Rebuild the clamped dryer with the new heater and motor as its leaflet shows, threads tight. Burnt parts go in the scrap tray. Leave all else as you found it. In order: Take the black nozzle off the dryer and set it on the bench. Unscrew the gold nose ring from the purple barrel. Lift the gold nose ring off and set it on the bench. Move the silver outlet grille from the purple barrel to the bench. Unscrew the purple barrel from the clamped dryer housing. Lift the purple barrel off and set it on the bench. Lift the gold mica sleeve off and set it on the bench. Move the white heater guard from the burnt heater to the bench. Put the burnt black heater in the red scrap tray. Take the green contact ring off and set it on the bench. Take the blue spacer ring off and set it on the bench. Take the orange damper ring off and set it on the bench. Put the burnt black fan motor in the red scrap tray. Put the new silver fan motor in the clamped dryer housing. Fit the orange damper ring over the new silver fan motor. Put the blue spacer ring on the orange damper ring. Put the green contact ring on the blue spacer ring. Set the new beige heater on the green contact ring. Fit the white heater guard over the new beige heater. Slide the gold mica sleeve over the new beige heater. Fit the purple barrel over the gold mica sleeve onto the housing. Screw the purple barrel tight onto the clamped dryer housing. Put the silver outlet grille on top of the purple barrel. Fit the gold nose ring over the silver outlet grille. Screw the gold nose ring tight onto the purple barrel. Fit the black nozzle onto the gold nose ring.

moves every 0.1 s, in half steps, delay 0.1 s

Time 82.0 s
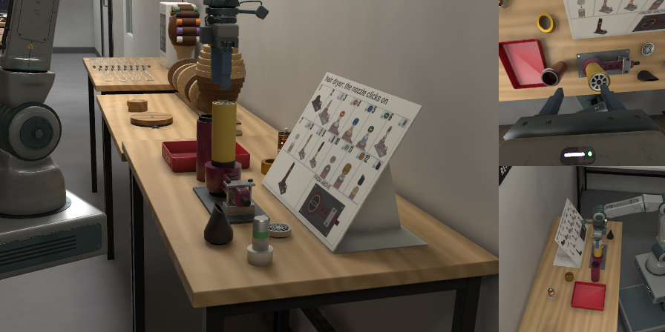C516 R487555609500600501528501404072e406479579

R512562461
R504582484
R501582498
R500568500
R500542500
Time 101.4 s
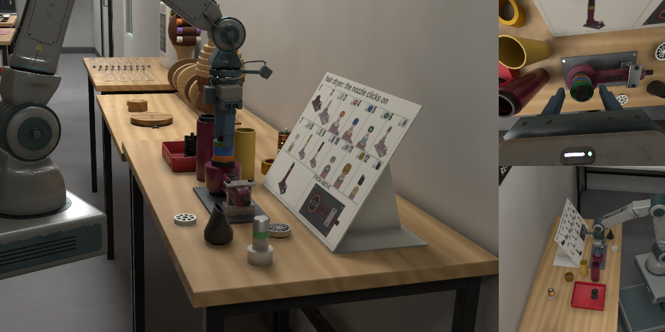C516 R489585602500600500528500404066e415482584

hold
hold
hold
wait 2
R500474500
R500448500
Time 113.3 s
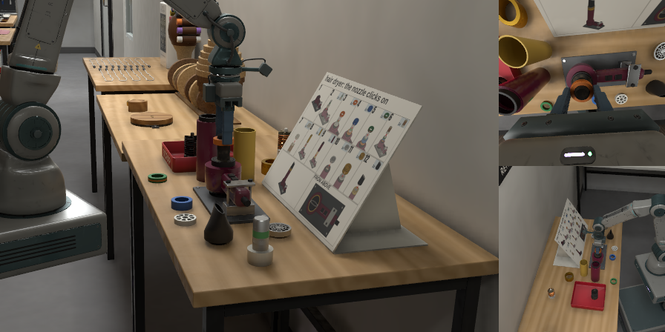C516 R489582602501600500528500404044e414481583

R467456507
R437492516
R413524522
R413552522
R424574518
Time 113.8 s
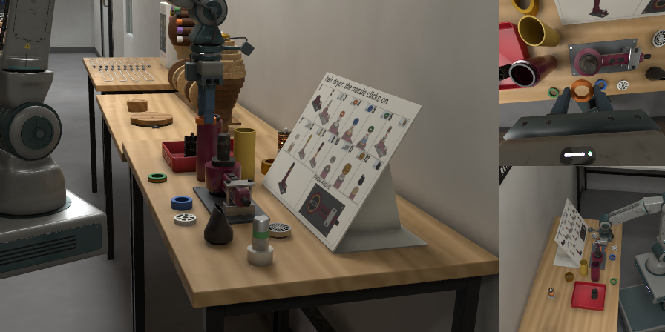C516 R476575605501600500528500404044e402478576

R442592514
R456600510
R471606507
R482604504
R493586501
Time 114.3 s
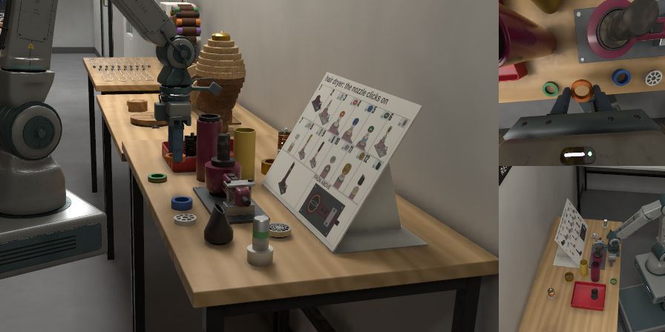C516 R462599609500600500528500404044e406479581

R498562499
R498536499
R500518500
hold
hold
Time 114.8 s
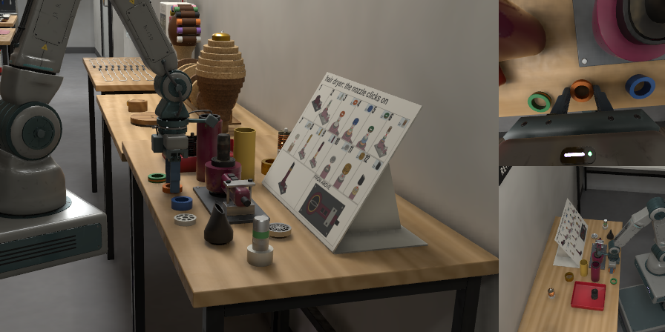C516 R461615609500600500528500404044e416482590

hold
R500500500500500500521
hold
hold
hold
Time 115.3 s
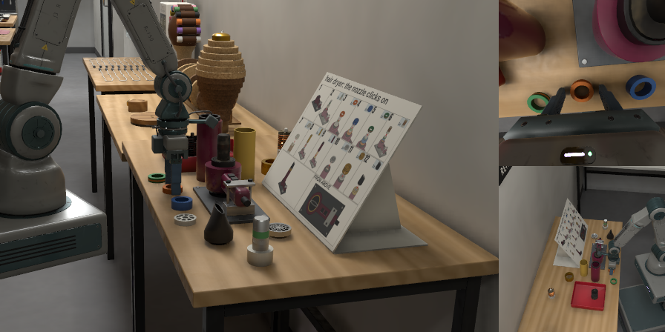C516 R461615609500600500528500404065e416483590

R500484500
R500458500
R503432499500498500483
R508414498
R515404497
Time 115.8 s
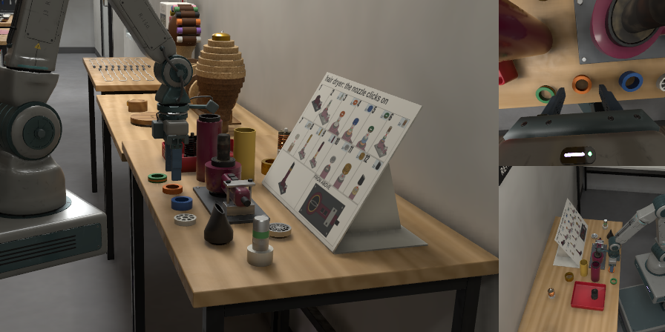C516 R461604609500600500529500404065e410480585

R525402495
R539410491
R552418487
R569432482
R581450480500502500500
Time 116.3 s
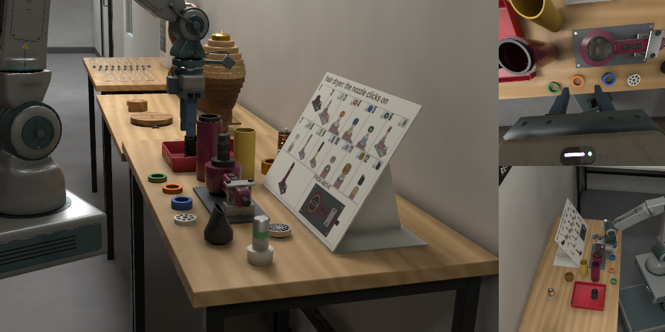C516 R473578606500600500529500404048e401478575

R583478481
R573504482
R550528488
R524550493
R508560498
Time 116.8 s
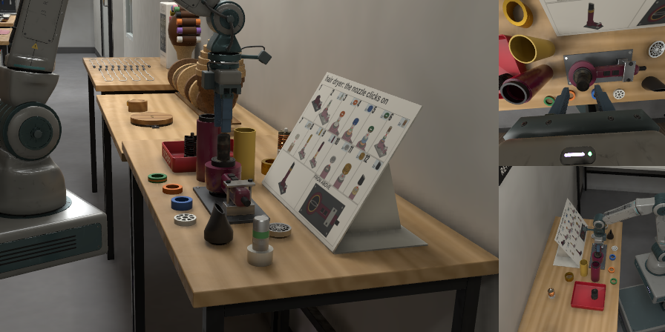C516 R489579602500600500529500404048e412480582

R502560501
R500544500e518510521
R498524499
R499508502
hold
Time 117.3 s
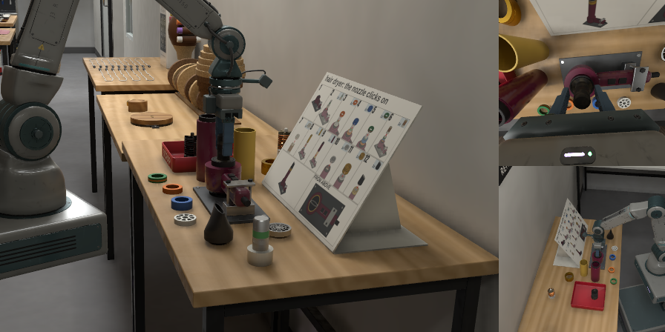C516 R489590602500600500528500404048e418482587

R500500500
R500500500500500500460
R500500500500500500460
R500500500500500500460
R500500500500500500490
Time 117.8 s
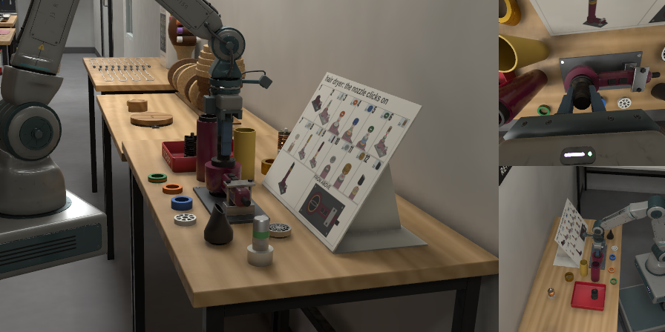C516 R489591602500600500528500404028e418483587

R500500500500500500490
R500500500500500500490
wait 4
R500492500
R500484500
R500474500
R500468500
R500468500
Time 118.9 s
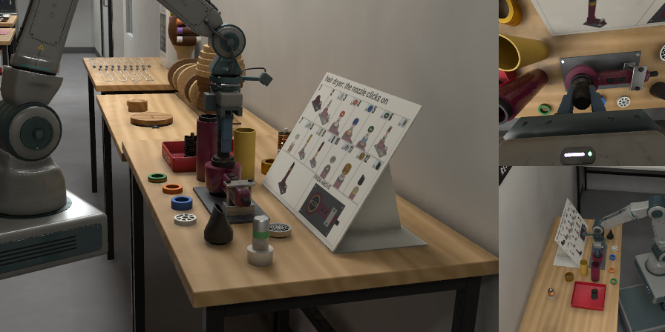C516 R489588602500600500528500404027e417482586

R500470500
R500462500
R500466500
hold
hold
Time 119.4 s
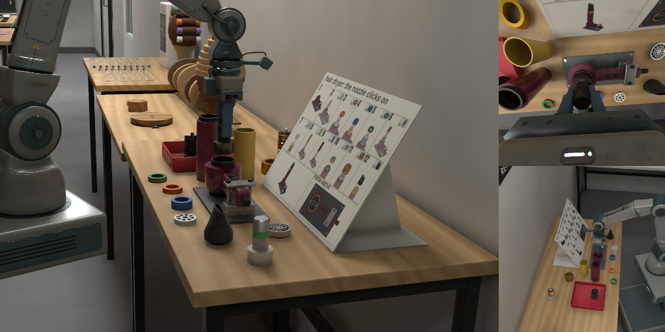C516 R489580602501600500528500404027e413481584

R500508500
hold
hold
R499470506
R499440518
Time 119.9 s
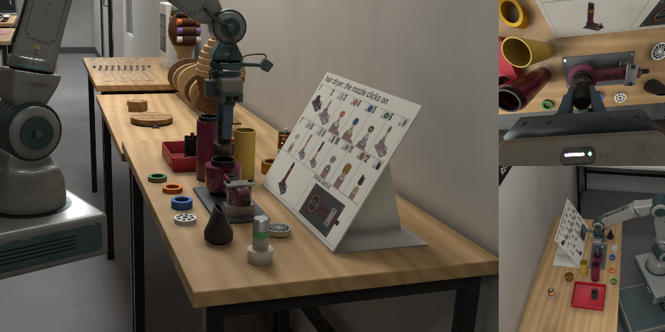C516 R489581602500600500528500404027e414481584

R498424542
R494428570
R494442592
R493458603
R492476607
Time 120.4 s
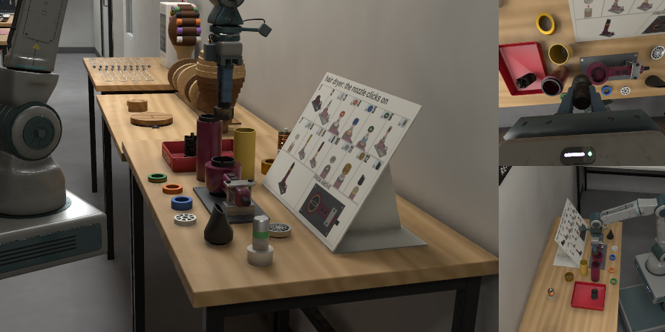C516 R488563622500600500528500404027e411481586

R492488609
R492502612
R492514612
R492528607
R491540602
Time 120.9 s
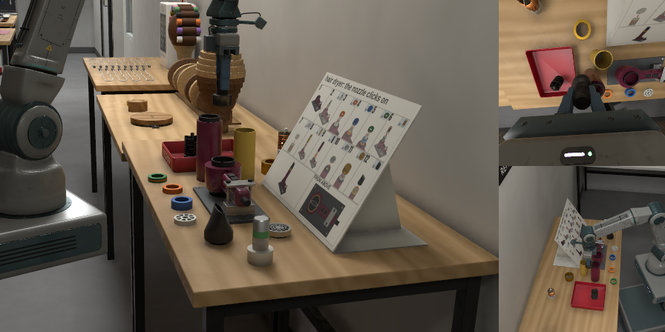C516 R486563649500600500528500404027e416484597

R493556589
R494570574
R496568546
R498556521
R500532504
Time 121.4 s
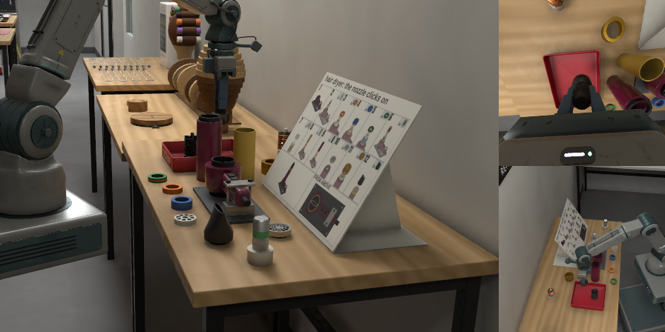C516 R484580669500600500529500404027e422492612

R500510500
hold
hold
R501522498
R501548498
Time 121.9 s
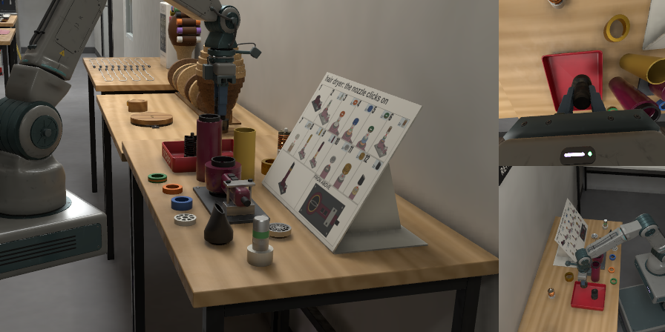C516 R484583669500600501528501404027e423493613

R500570500
R500576500
R498572499
R498558499
R498536499
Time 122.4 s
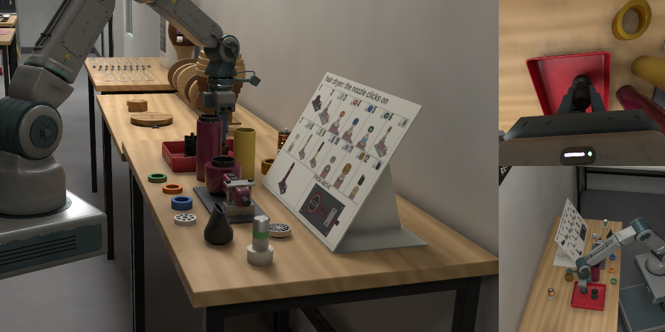C516 R484602669500600500528500404027e427498618

R500518500
hold
hold
R500500500
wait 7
R500500500500500500521
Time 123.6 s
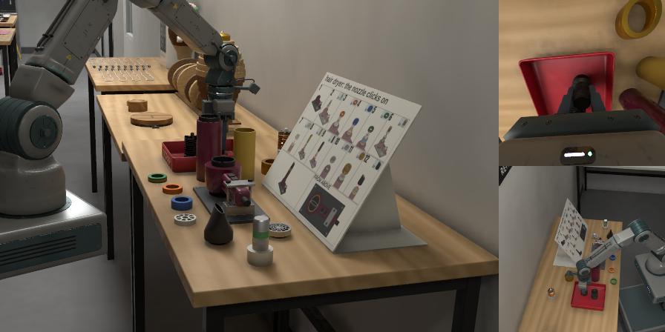C516 R484605669500600501528501404027e428499619

hold
hold
hold
R500494500
R500470500
R501442498
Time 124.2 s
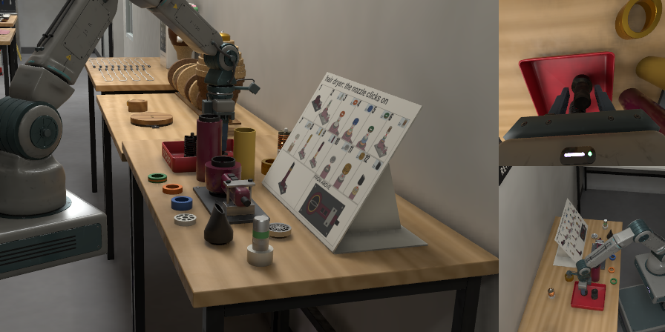C516 R484604669500600500528500404048e427499619

R501420498
R503408495
R503406477
R506410455
R511424433
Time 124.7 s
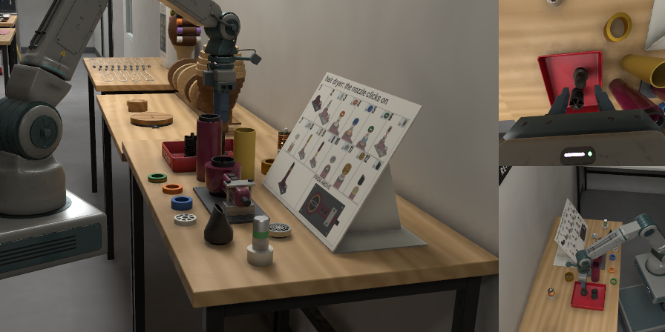C516 R484584667500600501528501404048e423493612

R515442417
R515460404
R515472399
R515482397
R516490395
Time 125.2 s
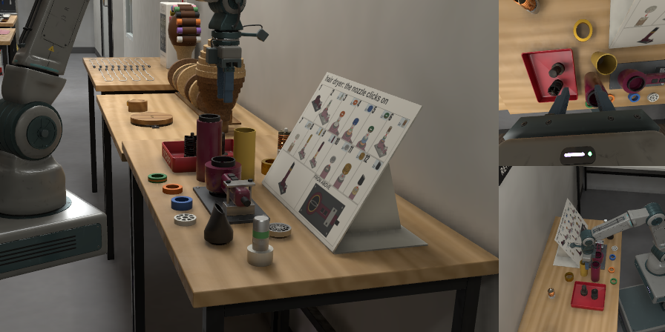C516 R488569644500600501528501404048e418485597

R516496393
R518500394
R517504396
R516508395
R516510395
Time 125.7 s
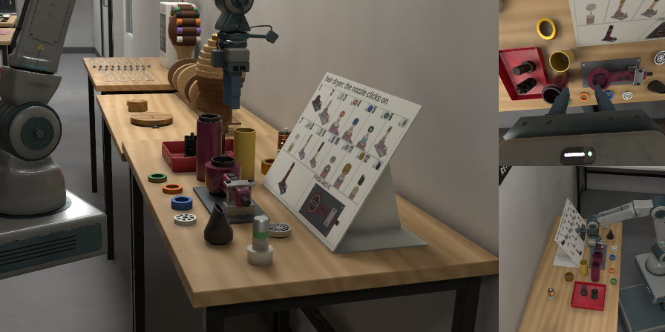C516 R493568615500600501528501404048e414481586

R516510395
R515514397
R516516398
R516518398
R516520398
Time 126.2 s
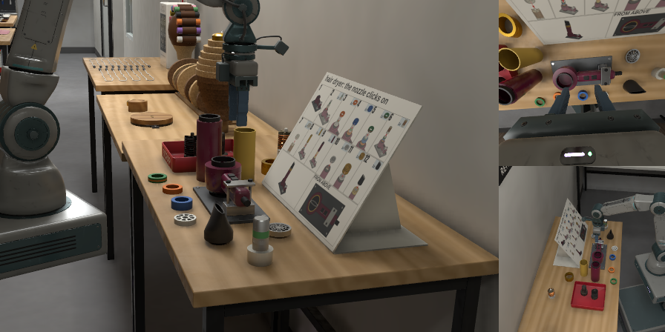C516 R497571587500600501528500404048e415481580

R516522398
R516522398
R516524398
R516524398500500500500
R514526398
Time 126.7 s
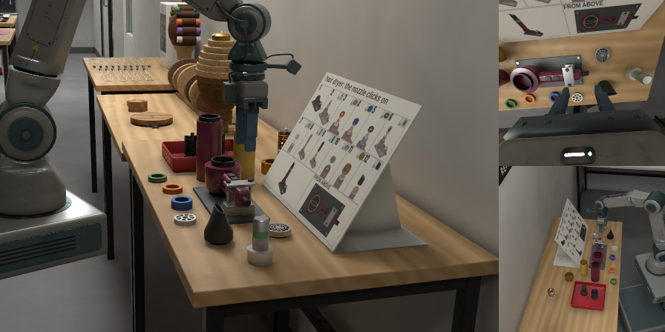C516 R501577559500600500529500404048e423483576

R515528399
R515530399
R517532400
R515532404
R513532412
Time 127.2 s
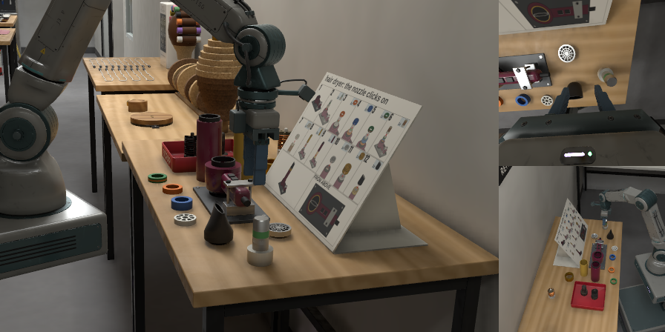C516 R506586528500600500529500404048e439490567

R510528435e539526478
R506522460
R502512483
R501502494
hold
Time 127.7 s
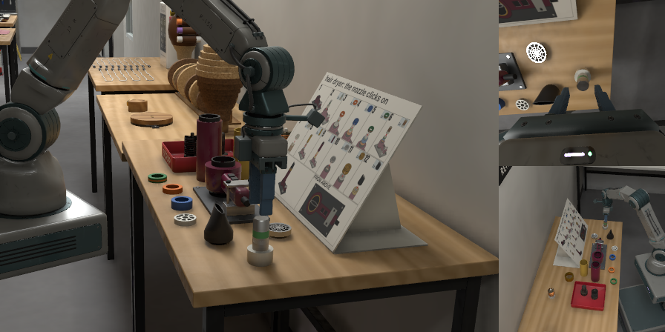C516 R508592516500600500529500404048e445494563

hold
hold
R503528499
R505554498
R505564498
R500554500
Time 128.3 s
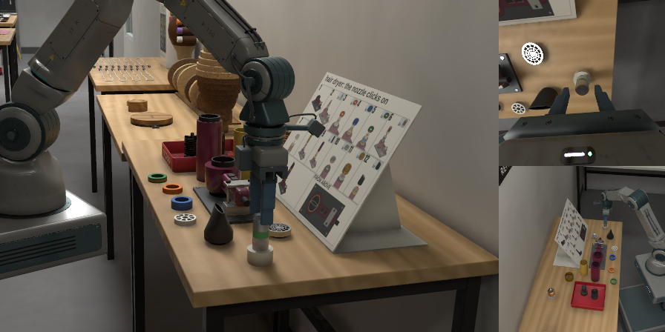C516 R509598516500600500529500404048e448496563

R497536501
R500516500
hold
R500500500
R500500500500500500460
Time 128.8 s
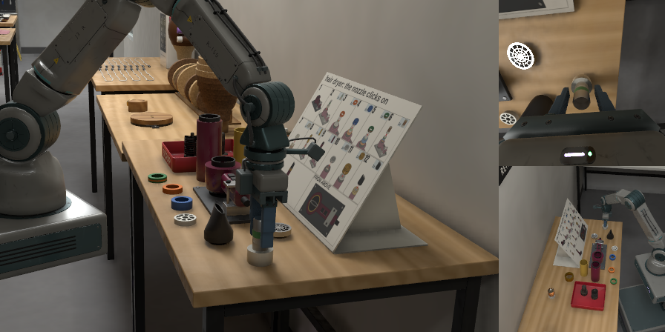C516 R509606515500600500529500404048e452499562

R500500500500500500460
R500498500500500500460
R500500500500500500490
R500500500500500500490
R500500500500500500490
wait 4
R499472502
R498442508
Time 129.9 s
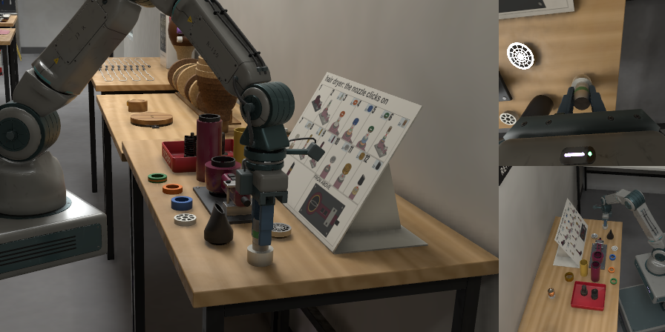C516 R509606515500600500529500404027e452499562

R493424530
R487424554
R483434575
R481448585
R479462593
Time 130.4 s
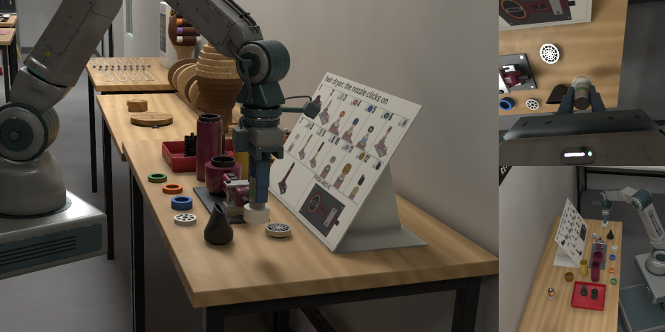C516 R506587528501600500528500404027e436489570

R478468597
R478474597
R479480598
R478484600
R477486601
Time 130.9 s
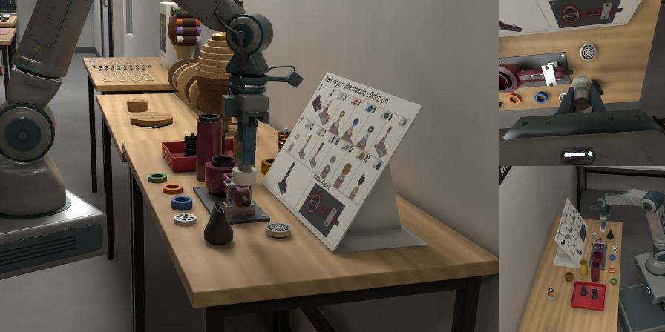C516 R501581552500600500529500404027e425483575

R477490601
R477492601
R478496600
R478498600500500500500
R478504600
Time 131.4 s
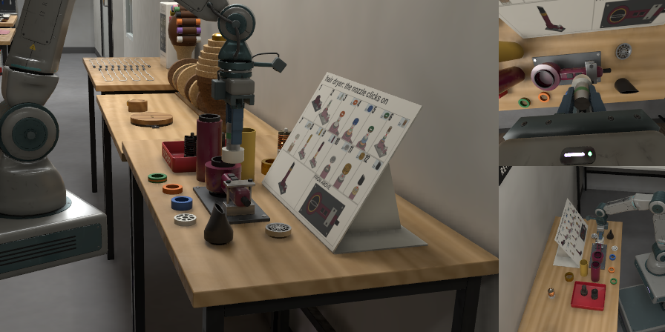C516 R494578580500600500528500404027e415481578

R479506593
R484510573
R490512549
R494508524
hold
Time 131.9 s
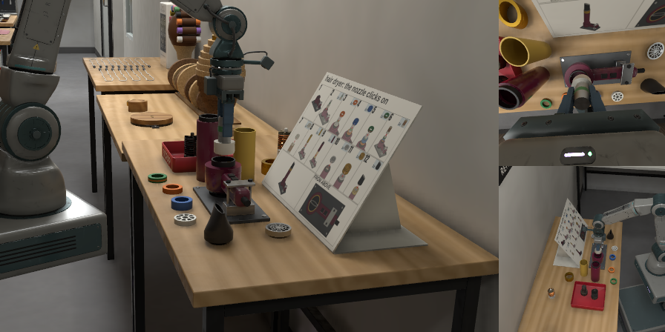C516 R489581602500600500528500404027e414481583

hold
hold
hold
R501512498
R501524498
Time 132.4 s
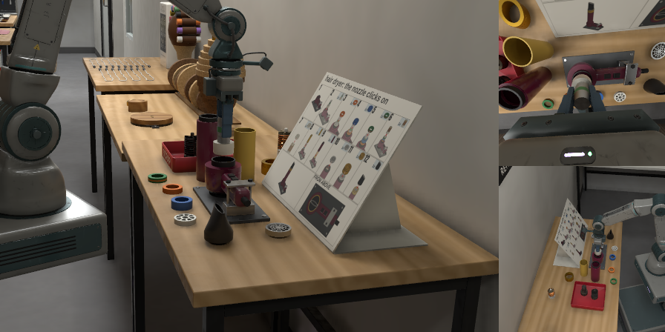C516 R489581602500600500528500404027e414481583

R500526500
R500520500
R500518500
R500524500
R500528500
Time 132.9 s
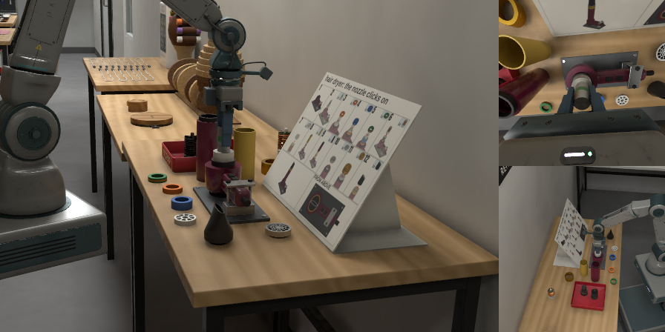C516 R489586602500600500529500404027e416482584

R500532500
R500532500
R500530500
hold
hold
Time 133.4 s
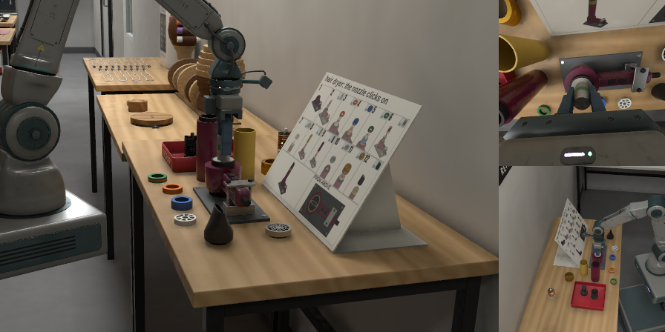C516 R489591602500600500528500404028e418483586

R500510500
R500506500
R500502500
R500498500
hold
R500496500
hold
hold
R500498500
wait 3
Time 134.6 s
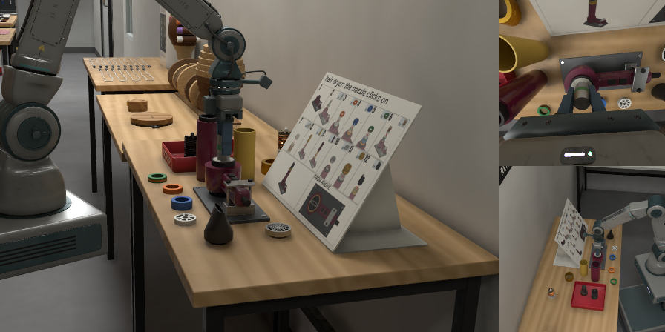C516 R489591602500600500528500404027e418482585

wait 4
R500500500500500500521
hold
hold
hold
R500494500
R500470500
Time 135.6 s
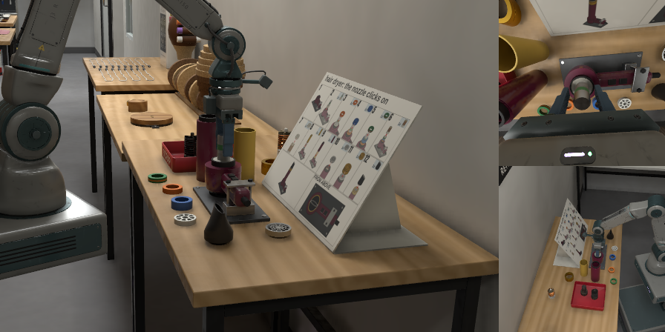C516 R489590602500600500528500404048e418482585

R500444500
R497434501
R489442503499500502517
R467460507
R442478514500500500500
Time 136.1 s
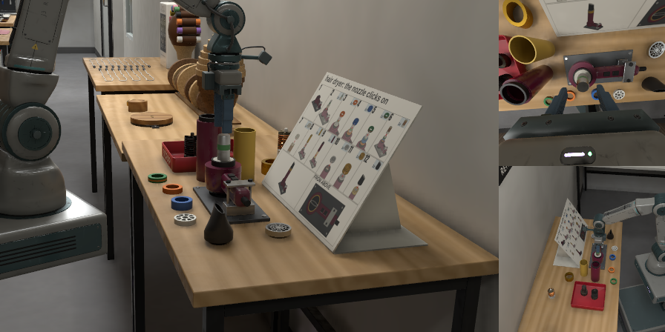C516 R488577603500600500528500404066e412480582

R423506517
R417534519
R424560518
R435574515
R450586512
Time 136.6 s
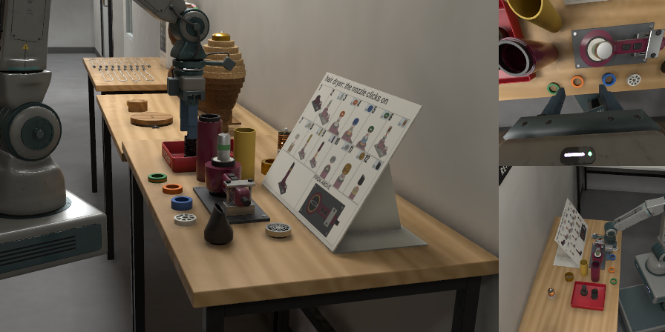C516 R468584607500600500528500404065e401478575

R466592509
R479586505
R490574502
R496552500
R497530501
